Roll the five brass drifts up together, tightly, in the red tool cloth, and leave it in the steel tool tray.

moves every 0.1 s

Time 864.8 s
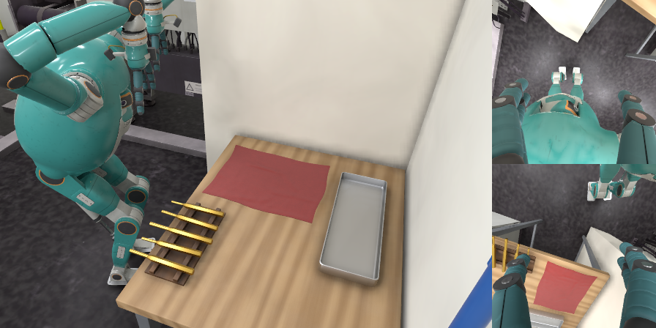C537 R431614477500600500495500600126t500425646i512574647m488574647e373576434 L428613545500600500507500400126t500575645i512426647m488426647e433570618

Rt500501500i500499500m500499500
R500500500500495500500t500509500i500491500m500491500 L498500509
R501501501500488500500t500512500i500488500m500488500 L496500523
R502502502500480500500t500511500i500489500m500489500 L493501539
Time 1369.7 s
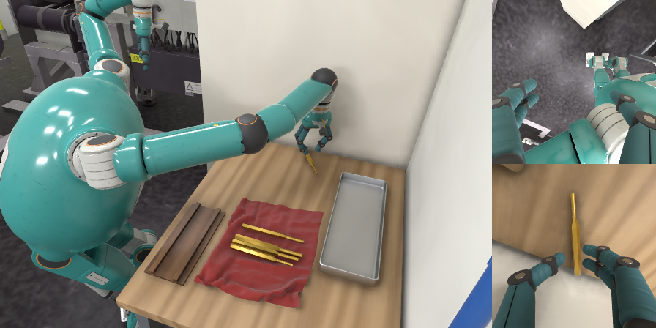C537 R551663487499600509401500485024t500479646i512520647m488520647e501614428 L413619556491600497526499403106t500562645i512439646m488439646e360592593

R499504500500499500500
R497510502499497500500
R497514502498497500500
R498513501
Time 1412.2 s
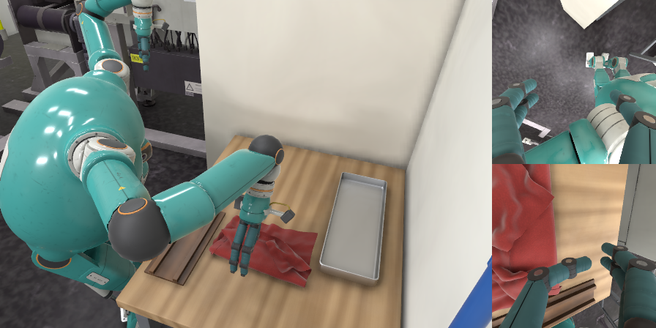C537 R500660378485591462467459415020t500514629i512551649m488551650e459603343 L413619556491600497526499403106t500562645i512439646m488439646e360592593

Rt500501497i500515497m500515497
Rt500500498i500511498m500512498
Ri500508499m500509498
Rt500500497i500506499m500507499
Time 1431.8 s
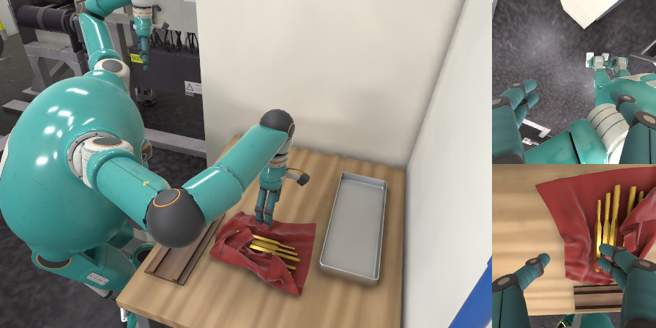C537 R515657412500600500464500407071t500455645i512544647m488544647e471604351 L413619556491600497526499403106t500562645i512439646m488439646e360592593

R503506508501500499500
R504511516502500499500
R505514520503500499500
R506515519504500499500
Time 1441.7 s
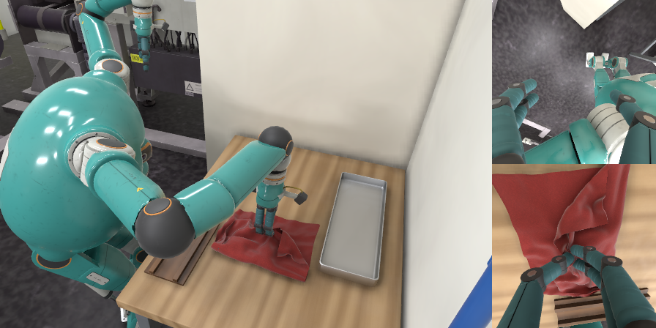C537 R512664402497600492464491407000t500492646i512503647m488505647e467606348 L413619556491600497526499403106t500562645i512439646m488439646e360592593

R503500508
hold
hold
hold
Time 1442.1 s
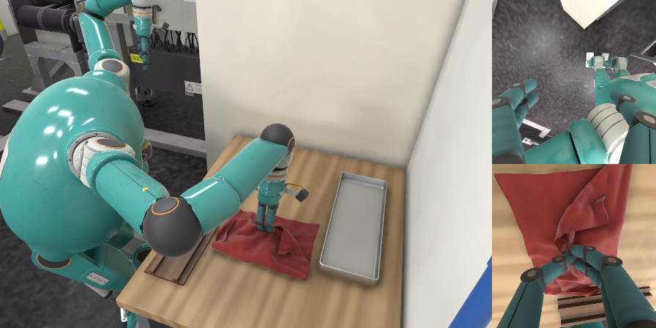C537 R513664403496599490464490407000t500492646i512503647m488505647e470607349 L413619556491600497526499403106t500562645i512439646m488439646e360592593

hold
hold
hold
hold
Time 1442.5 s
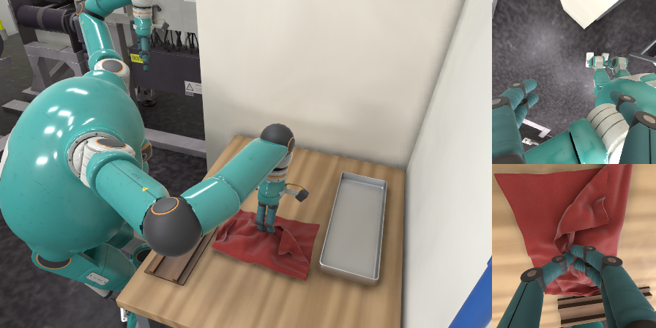C537 R513664403496599490464490407000t500492646i512503647m488505647e470607349 L413619556491600497526499403106t500562645i512439646m488439646e360592593

R502503506496500502500
R505505512492500503500
R506507512492500503500
R504509509493500503500
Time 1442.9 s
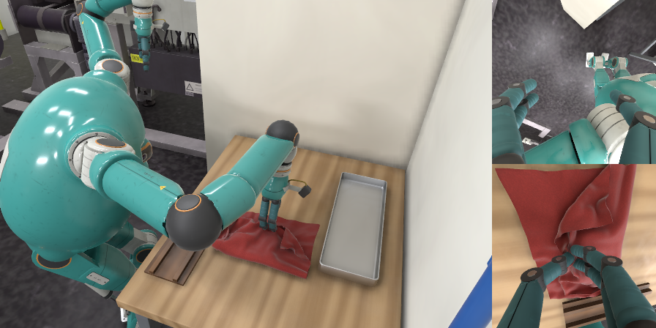C537 R515666407493598482465481409000t500492646i512503647m488505647e477611355 L413619556491600497526499403106t500562645i512439646m488439646e360592593

R502510506494500502500
R500509502495500501500
R499507498497500501500
R498505495
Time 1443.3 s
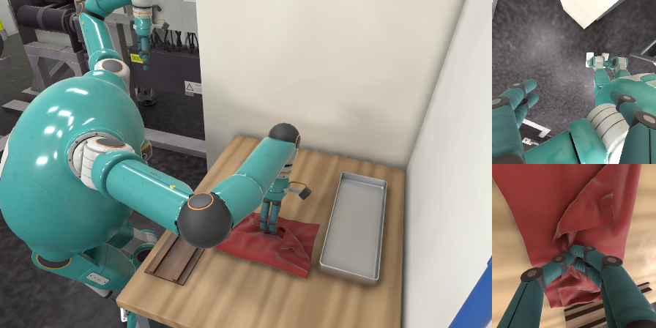C537 R515669408490596475465473410000t500492646i512503647m488505647e482613358 L413619556491600497526499403106t500562645i512439646m488439646e360592593

R497502492
R497501492
R497501493
R497501494499500500500
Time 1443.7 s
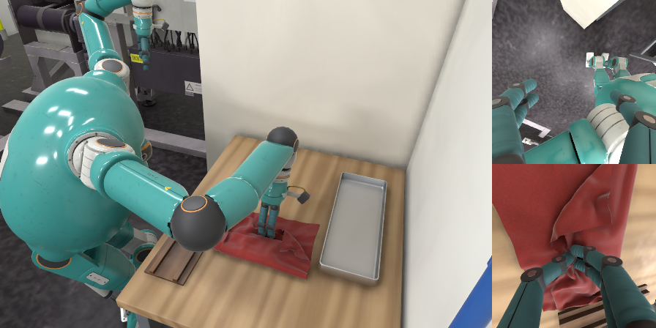C537 R514670405490596475465473410000t500492646i512503647m488505647e479613356 L413619556491600497526499403106t500562645i512439646m488439646e360592593

hold
hold
R500501498
hold
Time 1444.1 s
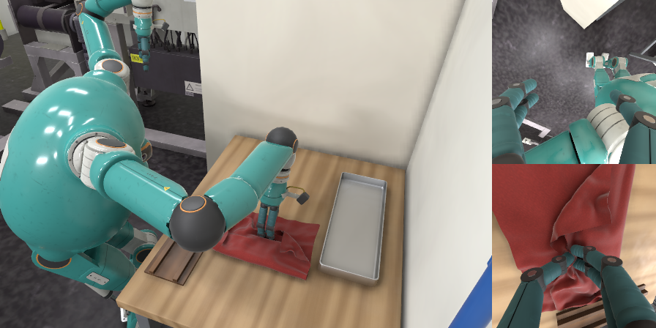C537 R513670404490596474465472410000t500492646i512503647m488505647e479612356 L413619556491600497526499403106t500562645i512439646m488439646e360592593

R500501499i500481490m500481490
R500500500t500519489i500488493m500487493
R501500501t500504496i500502498m500500498
Rt500493499i500511500m500509500
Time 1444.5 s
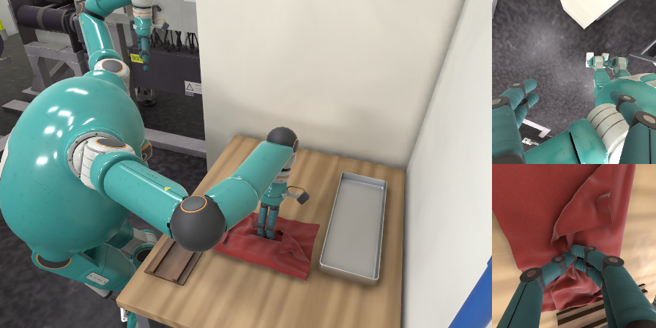C537 R513670404490596474465472410000t500492645i512505646m488507646e479613356 L413619556491600497526499403106t500562645i512439646m488439646e360592593

R501500502t500491500i500512500m500510500
R501499503t500490501i500512501m500511501
R501498502t500495501i500510501m500509501
R501490501i500508501m500507500
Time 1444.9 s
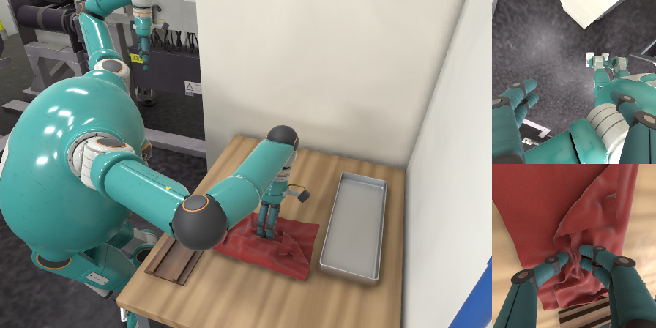C537 R514669405490596474465472410017t500483646i512517646m488517647e480613357 L413619556491600497526499403106t500562645i512439646m488439646e360592593

R500482500m500505500
R495478493499500501500i500499500m500499500
R491478484497500501500i500496500m500497500
R486487475496500502500m500496500
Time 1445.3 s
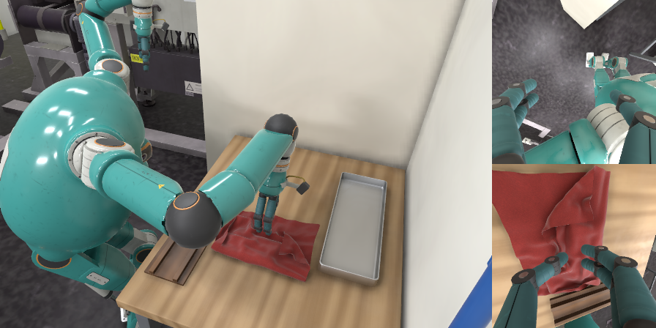C537 R511660400489595471465469411018t500483646i512518647m488517647e477609355 L413619556491600497526499403106t500562645i512439646m488439646e360592593

R483497468495500502500
R482502466495500502500
R483502467495500503500
R485502472495500502500
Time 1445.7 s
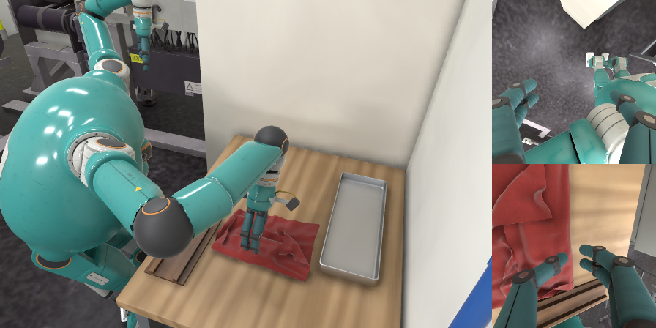C537 R503660386486592464467462414016t500483646i512516647m488516647e467606347 L413619556491600497526499403106t500562645i512439646m488439646e360592593

R489501480496500501500
R494501489
hold
hold
hold
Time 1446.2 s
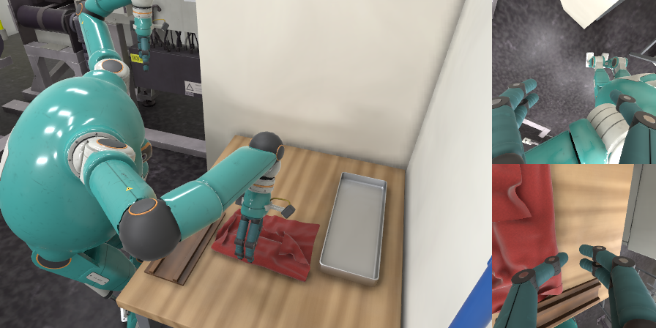C537 R501661381486591462467459415016t500483646i512516647m488516647e463604345 L413619556491600497526499403106t500562645i512439646m488439646e360592593

hold
Rt500512498i500510500m500510500
Rt500523488i500512501m500513501
Rt500524487i500517503m500517503
Rt500521486i500518502m500517502
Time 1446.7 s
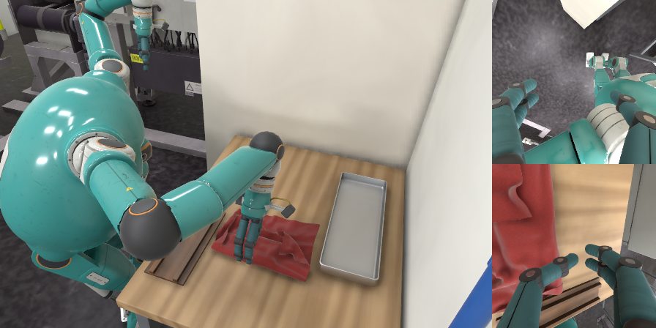C537 R501660381486591462467459415008t500502638i512526648m488527648e463604345 L413619556491600497526499403106t500562645i512439646m488439646e360592593

Ri500518501m500518501
Rt500507495i500518500m500518500
Ri500518499m500518499
Ri500518498m500518498
